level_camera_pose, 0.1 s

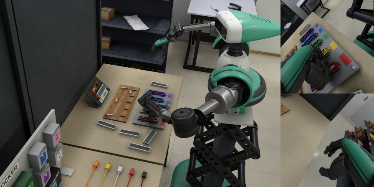R 177 990 1848, 0 100 0, -97 0 23, 40, tips 15 20 125, 24 75 126, 7 75 125, -10 41 66, -21 39 60. L 129 1090 1314, -1 100 -1, -38 -1 -93, 2, tips 17 -35 103, 18 -60 108, 7 -43 74, -10 -40 65, -21 -39 59. Base. Camera 1946, 3 57 82, 100 -6 0
R544747712500600500403500523040t500500500i500500500m500500500r500500500l500500500 L532773578499600499462499407002t500500500i500500500m500500500r500500500l500500500 B500500500

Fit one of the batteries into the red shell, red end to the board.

R544748712500600500403500523040m500499501 L532772578500600499462499408004t500503505r500500501
